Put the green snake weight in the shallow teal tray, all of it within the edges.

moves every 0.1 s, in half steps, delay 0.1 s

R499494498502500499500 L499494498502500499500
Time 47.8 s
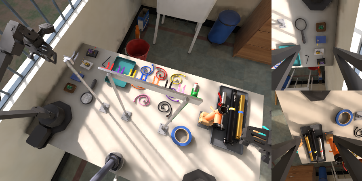C567 R603652257500600500409500542066 L390652357499600500409500543066

R495492504507496502500
R488488513512490504500
R480484527521484509500
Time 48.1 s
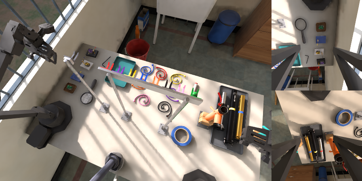C567 R603652257499600500409500542066 L390652357499600500409500543066

R473478536531476514500
R468472544536472516500
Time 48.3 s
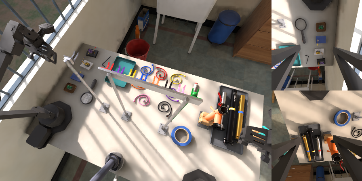C567 R601652258497600502408496539066 L390652357499600500409500543066

R466466545541470519500
R462462546543470518500
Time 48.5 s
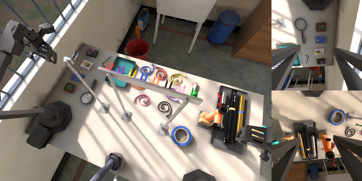C567 R599651261491599509406489531066 L390652357499600500409500543066

R461458545543470518500
R459456543543470518500
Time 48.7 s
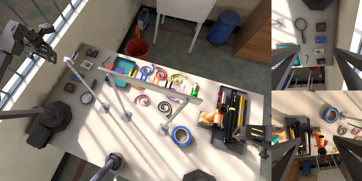C567 R596650265484597517404481522066 L390652357499600500409500543066

R458452542543468518500
R457452540543468518500
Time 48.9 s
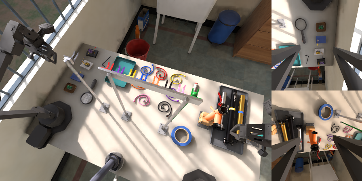C567 R593648269477594525404474512066 L390652357499600500409500543066

R459452539544470520500
R459452539544470520500
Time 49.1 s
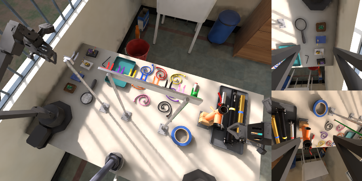C567 R591646271471591530405469503066 L390652357499600500409500543066

R458454537542470521500
R458456535540468521500
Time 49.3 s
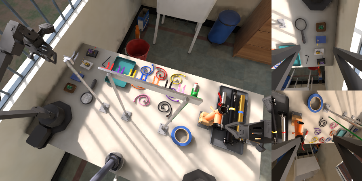C567 R587643275462584538408463489066 L390652357499600500409500543066

R458460535538468522500
R460462536538468522500
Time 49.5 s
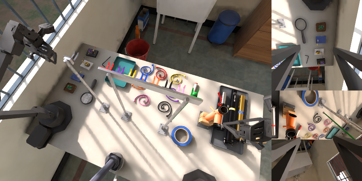C567 R584639277454578543411461477066 L390652357499600500409500543066

R461462534536470523500
R461462532536470523500
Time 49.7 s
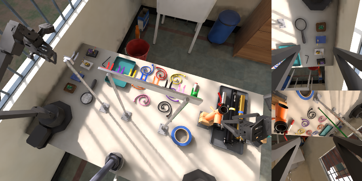C567 R581637279448573545415459468066 L390652357499600500409500543066

R462462529536470523500
R461462527536468523500
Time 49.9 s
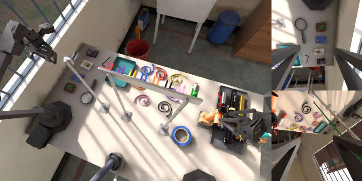C567 R577634282438563547422458454066 L390652357499600500409500543066

R461460527536468523500
R460460526536468523500
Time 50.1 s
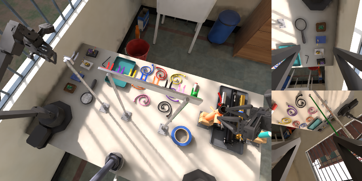C567 R575631284431555547428459444066 L390652357499600500409500543066

R460458524536466523500
R460458519536466523500
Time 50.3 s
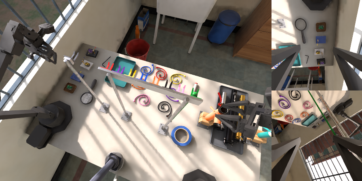C567 R572629286425547546436461434066 L390652357499600500409500543066

R461454517536466523500
R463452514536466523500
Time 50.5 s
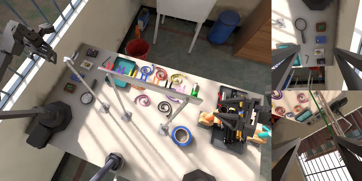C567 R569626288418538543444464426066 L390652357499600500409500543066

R463452514538466522500
R464452512538466522500
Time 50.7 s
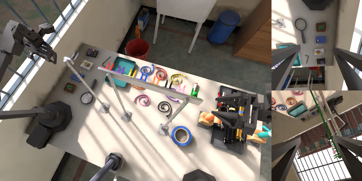C567 R567624289414532540450466420066 L390652357499600500409500543066

R465452509538466522500
R469452508538466522500
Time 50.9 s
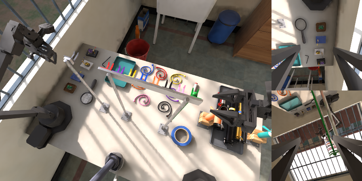C567 R564621290408522533462473412066 L390652357499600500409500543066

R468452506538466522500
R472456504538468522500
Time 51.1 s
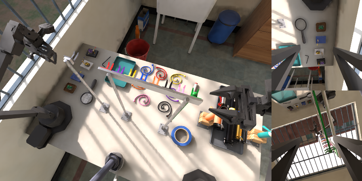C567 R562619291405515528469478408066 L390652357499600500409500543066

R474460504535470519500
R479466501530474517500
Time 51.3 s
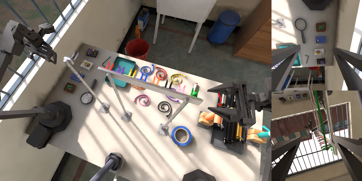C567 R559615291402506519480487403066 L390652357499600500409500543066

R483470500522480513500
R489476498516486509500
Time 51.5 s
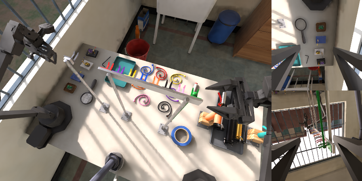C567 R558614292401501514486493401066 L390652357499600500409500543066

hold
hold
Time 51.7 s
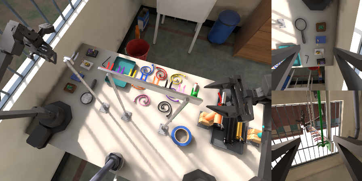C567 R557612292400497509491497400066 L390652357499600500409500543066

hold
R492488495505496502474
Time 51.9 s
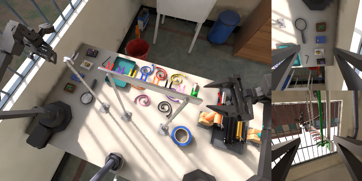C567 R557612292400496508492499400066 L390652357499600500409500543066

R471488485
R448488475504498500469
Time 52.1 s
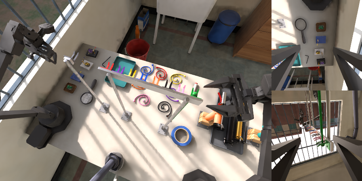C567 R557611292400496507493499400061 L390652357499600500409500543066

R430486467
R421480455508500499480
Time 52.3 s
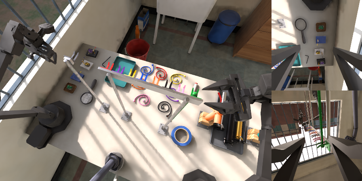C567 R555612292400496506494499400047 L390652357499600500410500543066

R428476457
R442478466510500498490
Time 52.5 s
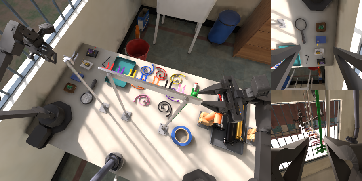C567 R551613292400495507494497400029 L390652357499600500409500543066

R461480476
R475480479506500500485
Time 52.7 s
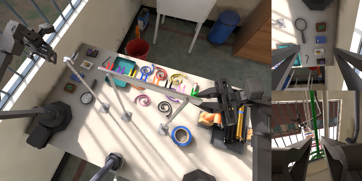C567 R546612290400495506494499400018 L390652357499600500409500543066

R487480482
hold
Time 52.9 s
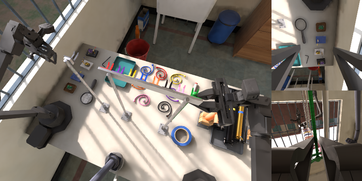C567 R543612289400496506494499400006 L390652357499600500410500543066

hold
hold
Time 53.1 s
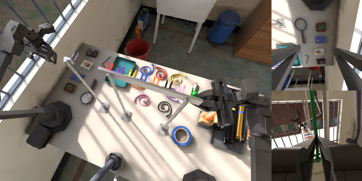C567 R543612289400496506494499400004 L390652357499600500410500543066

hold
hold
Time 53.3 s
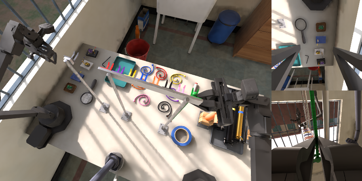C567 R543612289400496506494499400004 L390652357499600500410500543066

hold
R499474492 L524492508505506492500
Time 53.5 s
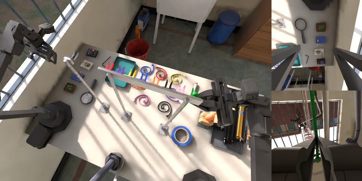C567 R543612289400496506494499400004 L390652357499600500410500543066

R503468503 L552492514511512485500
R509464518 L591490526516520475500
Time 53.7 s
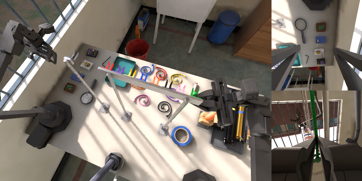C567 R543612289400496506494499400004 L390652357500600500410500543066

R515466533 L620488534521524466500
R520464542 L635484535522528462500
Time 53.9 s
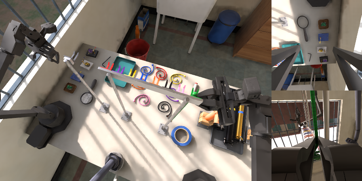C567 R543610290400496506494500400004 L395652358504600503412503547066

R520456542 L643482534523528459500
R519446538 L643478527525530459500
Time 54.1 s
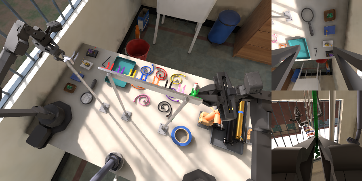C567 R544608293400496506494500400004 L405652361514599507416508553066

R518440536 L643476523525530459500
R517444540504506500500 L644474518525532459500
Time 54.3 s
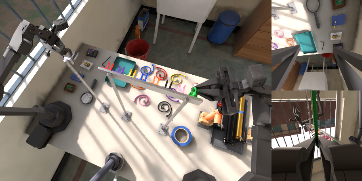C567 R545606296400496506494500400004 L413651363522597510419512558066

R516454547504514500500 L642472515525532459500
R511464562504522500500 L640470509525532459500
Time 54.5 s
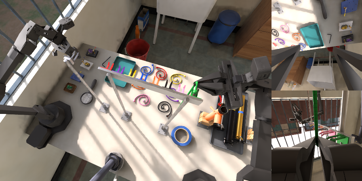C567 R546602300400496507493500400004 L426650365535593514427517567066

R503474576504528499500 L639466505525530459500
R491486589504532499500 L637462500525530459500
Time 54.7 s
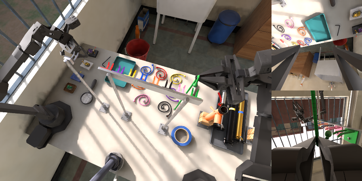C567 R547600303401496510490500400004 L434649366543589516433519572066

R477498596504534499500 L635460496525530459500
R463508600504534499500 L632458493525530459500
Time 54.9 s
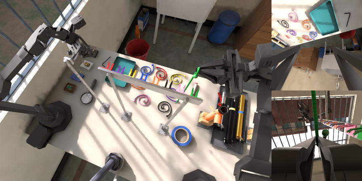C567 R548599311402497519481500402004 L446647366555582517443521580066

R454516599502534499500 L629456490522530457500
R444520594504532499500 L625454485522530457500
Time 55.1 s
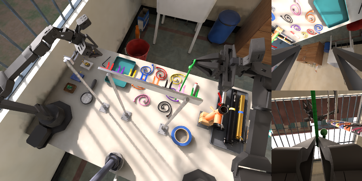C567 R546600319404498529471500404004 L456646366564575517452521585066

R437524588504530499500 L623452479522530457500
R430524582504528499500 L618448473522530457500
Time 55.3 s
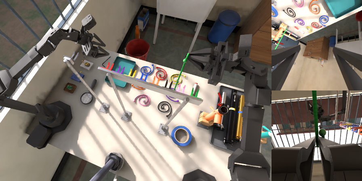C567 R542603327407498537463499407004 L465643365573567515462521590066

R426524575504528499500 L615446470522530457500
R423522568504526499500 L611446465522530457500
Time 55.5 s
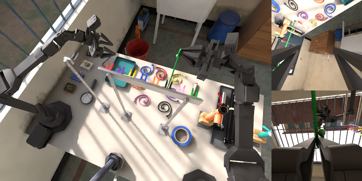C567 R537606334410499544456500410004 L474641363580559513471519594066

R424520559504524499500 L607446462522528455500
R429518550504522499500 L603446457522528455500
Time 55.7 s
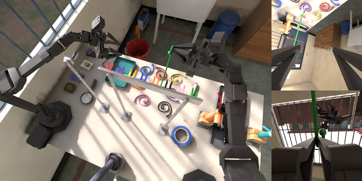C567 R532609340414500551449500414004 L483638361586550509481516597066

R435512542504520499500 L598444453520528456500
R442504533504518500500 L587446454519526461500
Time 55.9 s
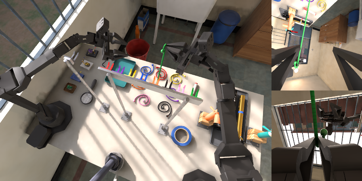C567 R528612344416500555445500416004 L489637359590543505488512599066

R449498523504514500500 L576448457516522464500
R461492515504512500500 L559454463512518470500
